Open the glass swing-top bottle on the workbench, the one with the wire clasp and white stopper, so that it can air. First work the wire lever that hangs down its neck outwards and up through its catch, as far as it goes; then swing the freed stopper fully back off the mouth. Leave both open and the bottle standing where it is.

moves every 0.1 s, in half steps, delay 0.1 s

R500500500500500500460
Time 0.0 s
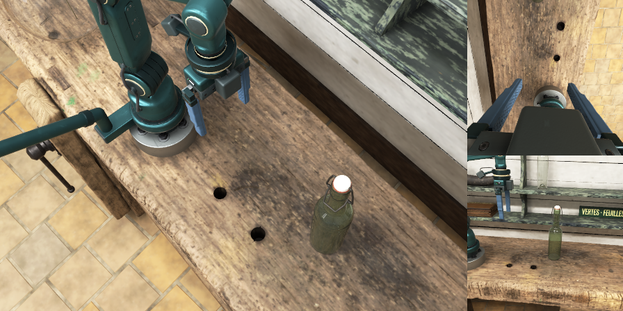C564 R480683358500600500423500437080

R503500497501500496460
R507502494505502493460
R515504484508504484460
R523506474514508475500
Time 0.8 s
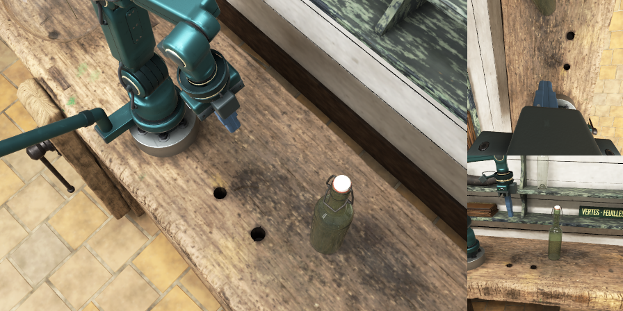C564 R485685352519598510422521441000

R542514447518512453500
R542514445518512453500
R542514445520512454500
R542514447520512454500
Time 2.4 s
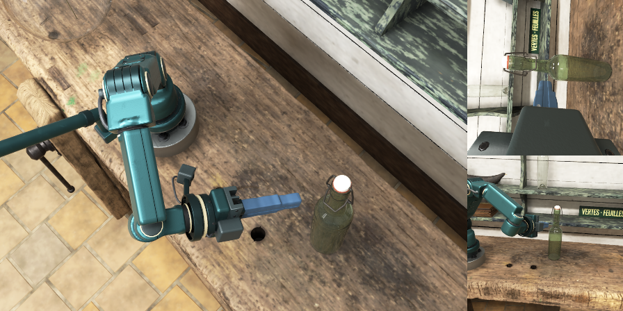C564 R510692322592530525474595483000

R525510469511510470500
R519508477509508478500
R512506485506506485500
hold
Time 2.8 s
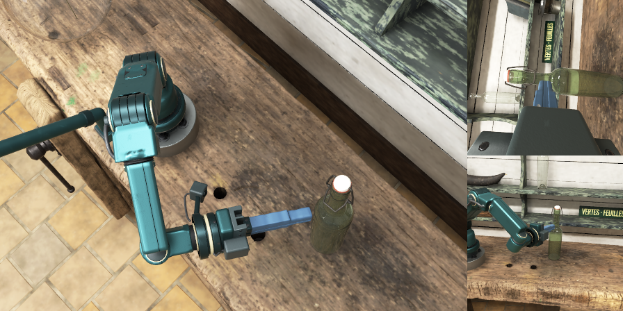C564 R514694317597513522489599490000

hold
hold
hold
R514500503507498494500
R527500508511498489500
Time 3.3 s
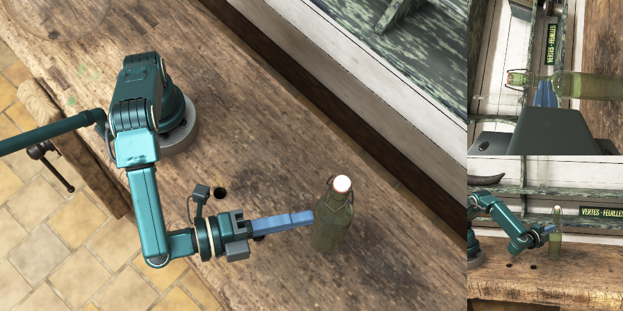C564 R515694317597510521491599491000

R539500511515498484500
R541500511514498486500
R532500510511498489500
R523500507507498494516
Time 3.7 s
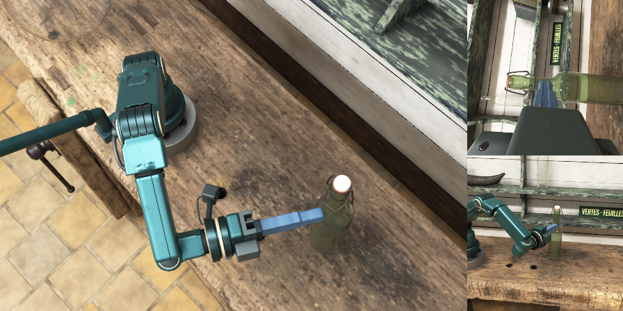C564 R519694318597503522498600497000

hold
R506502500500500500524
hold
R500506500
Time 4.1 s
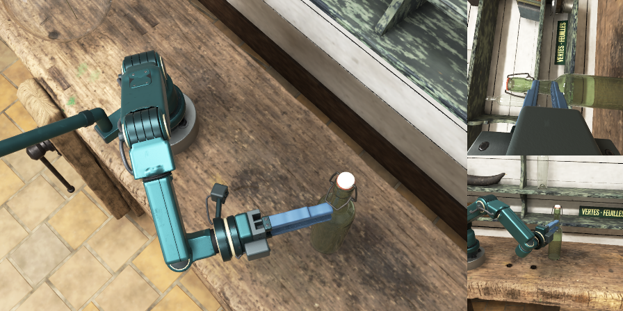C564 R522693319597499523501600500022

hold
hold
hold
hold
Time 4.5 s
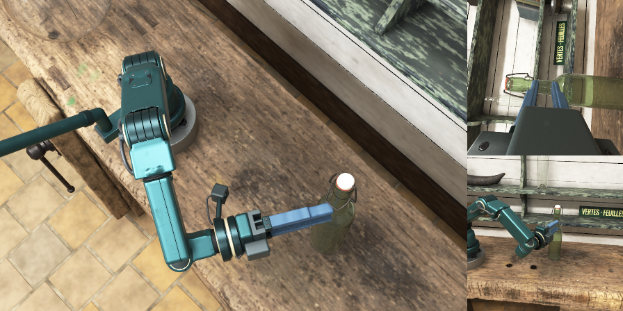C564 R522694319597500523500600500022

hold
hold
hold
hold
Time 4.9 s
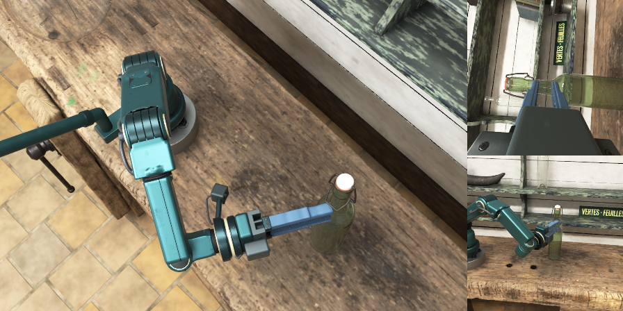C564 R522694319597500523500600499022

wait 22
R500500500
hold
hold
hold
hold
hold
hold
hold
hold
hold
hold
hold
hold
hold
hold
hold
hold
R500500500502500501510
R499500497
R497502497502500501513
R495506496
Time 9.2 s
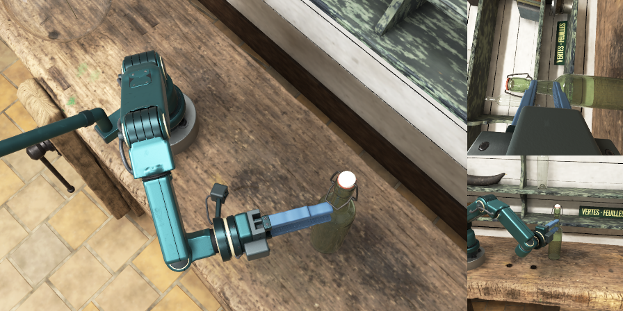C564 R522693318597500523500600500028

R495506496
R497506497499500502500
hold
hold
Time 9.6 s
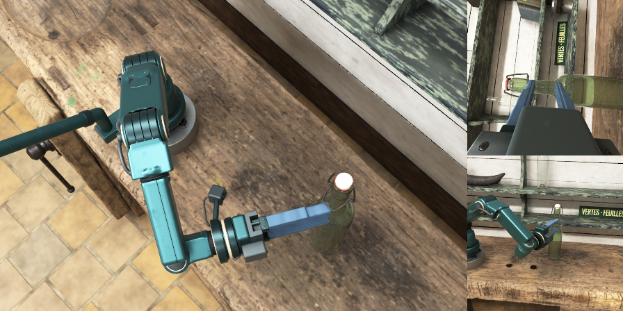C564 R521693318597499523501600500035

hold
R502496501499500502506
R502488501499500502510
R502484501
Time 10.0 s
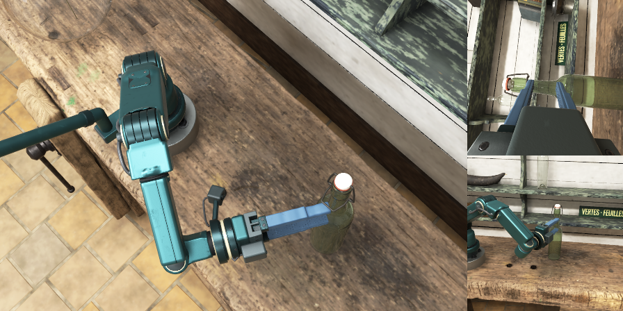C564 R521692318597499523501600500043

R504482501499500502506
R504484501
hold
hold
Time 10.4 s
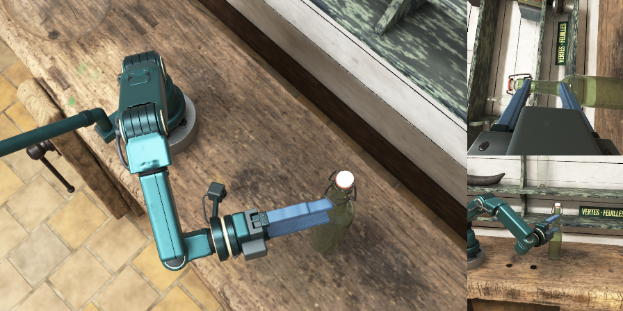C564 R521690318597500523500600500050

hold
R500498500500500500488
hold
hold
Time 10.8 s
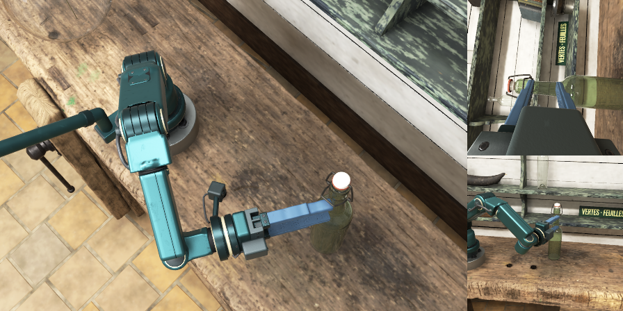C564 R521690318597500523500600500038

hold
R498500499500500500482
R485502494
R471496487500500500481
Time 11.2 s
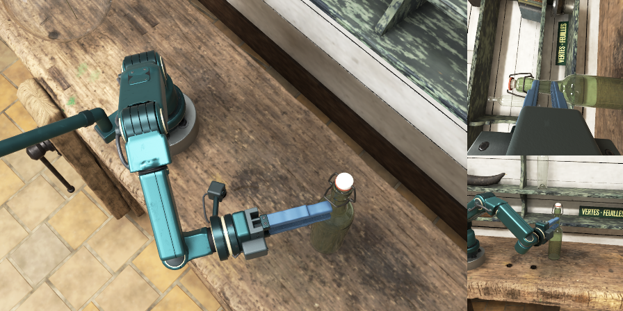C564 R521690318597500523500600500020

R465472485499500502500
R471442487497500503500
R489416496496500505500
R507404505
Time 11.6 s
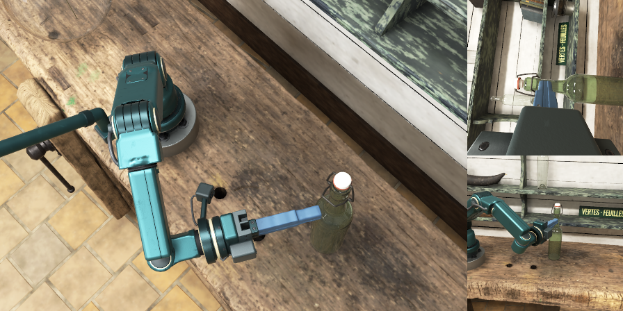C564 R517685316597501523499600499000

R525414507497500503500
R536434505497500503500
R533460502
R522478500
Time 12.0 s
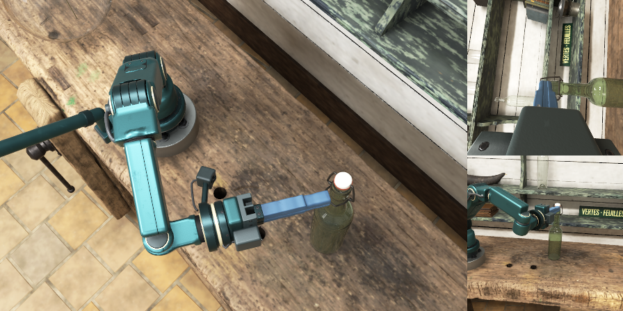C564 R520673316597504523497600497000

hold
hold
hold
R500500500
R501500503
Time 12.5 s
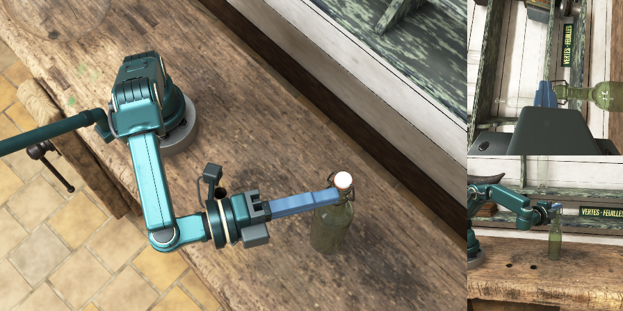C564 R522671316597504523496600497000

R507500509497502501500
R517498517494502504500
R523496524489502511500
R526496527482500519500
R528498528475498525500
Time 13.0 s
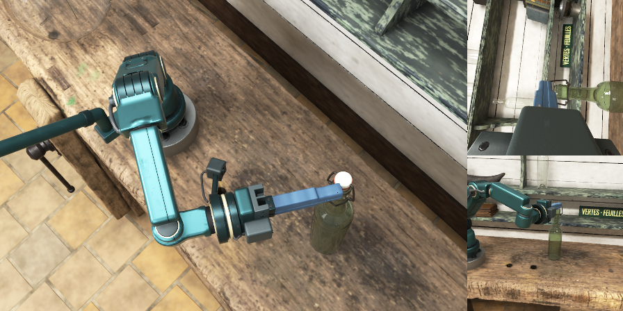C564 R524670318597506522495600494000

R530500529471496530500
R530506529470494534500
R528510528467494535500
R527516525467494537500
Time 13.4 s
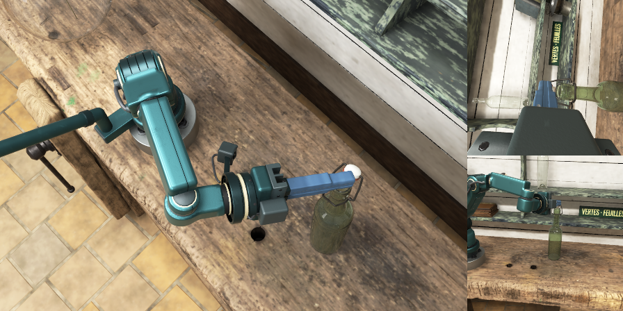C564 R528671323595523522481596481000

R525518525467494537500
R524522522468494539500
R520526520468494539500
R519528518468494539500
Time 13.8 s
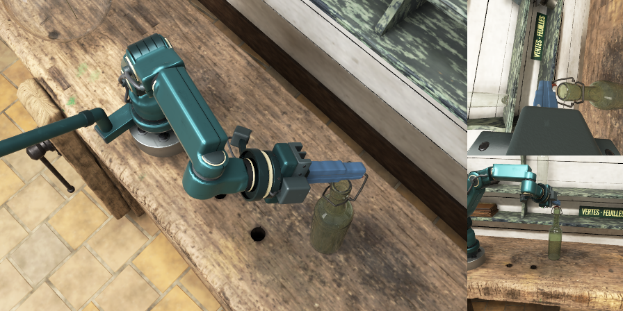C564 R532673327587545519464586464000

R516530515469494537500
R513532511469496537500
R510532508468496539500
R507532505468496539500
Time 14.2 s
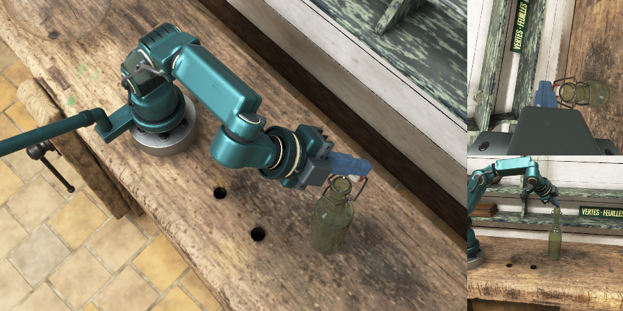C564 R535679329574566511447567448000

R504528501470496540500
R502524501471496536500
R500520500475498533500
R498512499483498523500
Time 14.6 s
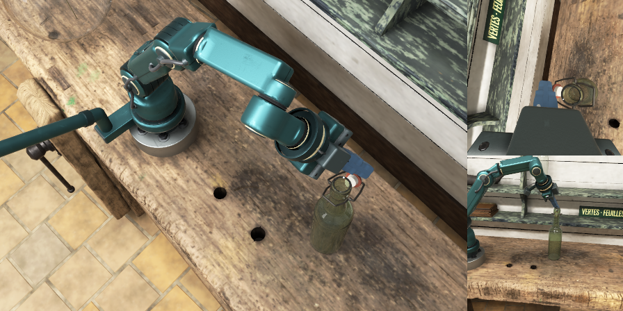C564 R536682330560580502438549439000

hold
R499502497
hold
hold
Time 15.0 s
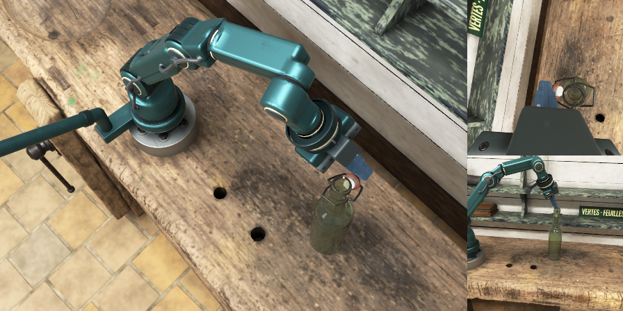C564 R536684330552585496434538435000

hold
R501494503
R499484508
R496468516
R491452524500500500520
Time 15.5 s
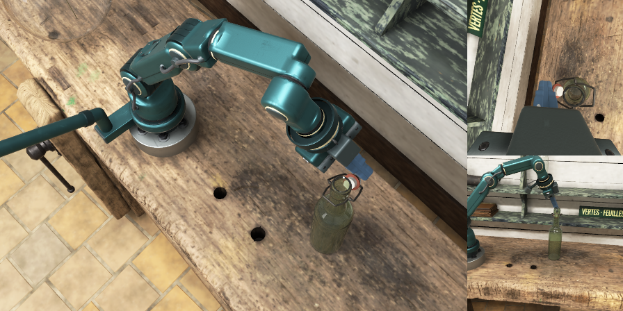C564 R536683330552585496434537435000

R482440530
R471434536500500500540
R462432537500500500540
R456434537500500500530
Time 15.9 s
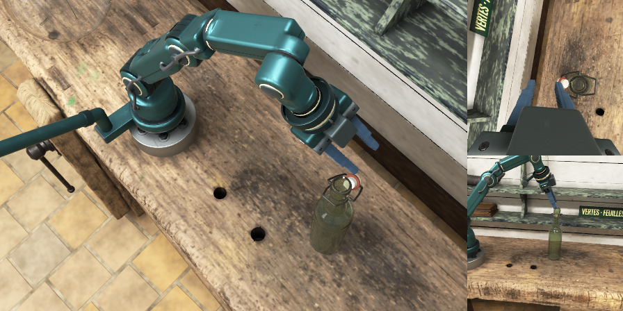C564 R534675334552585496434537435050

R457444533
R461454528
R473472520
R485484511
